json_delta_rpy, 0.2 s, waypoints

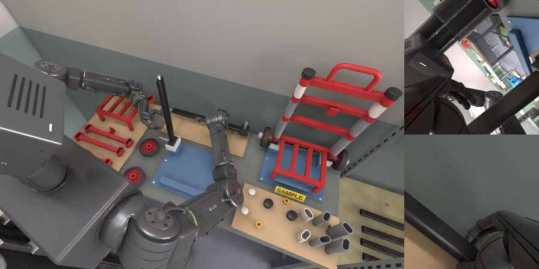R 644 -50 67, 11 8 -99, 97 20 13, 26, tips 13 19 105, 20 57 105, 6 57 105, -8 33 50, -18 33 45. L 426 92 214, 22 -97 -4, 97 22 -1, 44, tips 12 -10 104, 19 -67 105, 5 -68 105, -8 -34 55, -19 -34 49. Base. Camera 71 -330 890, 47 31 -83, 54 -84 0

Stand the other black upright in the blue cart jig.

{"right": {"position": {"x": -34.9, "y": -22.3, "z": 79.8}, "rotation": {"roll": 18.7, "pitch": 2.6, "yaw": 0.4}, "grip": 0.14, "thumb": {"thumb_x": 1.5, "thumb_y": 19.2, "thumb_z": -5.1}, "index": {"index_x": -1.4, "index_y": -10.5, "index_z": -2.8}, "middle": {"middle_x": -0.6, "middle_y": -8.7, "middle_z": -2.9}, "ring": {"ring_x": 0.0, "ring_y": 1.0, "ring_z": -2.7}, "little": {"little_x": 0.3, "little_y": 0.3, "little_z": -1.0}}, "left": {"position": {"x": 15.8, "y": 14.7, "z": 6.9}, "rotation": {"roll": 3.7, "pitch": 4.1, "yaw": 13.7}, "thumb": {"thumb_x": 0.1, "thumb_y": 0.5, "thumb_z": 0.0}, "index": {"index_x": 0.0, "index_y": 0.4, "index_z": 0.0}, "middle": {"middle_x": 0.0, "middle_y": -0.1, "middle_z": 0.0}, "ring": {"ring_x": 0.0, "ring_y": -0.1, "ring_z": 0.5}, "little": {"little_x": 1.0, "little_y": 1.0, "little_z": 0.9}}, "base": {"forward": 0.0, "left": -0.2, "turn_left": 0.0}}
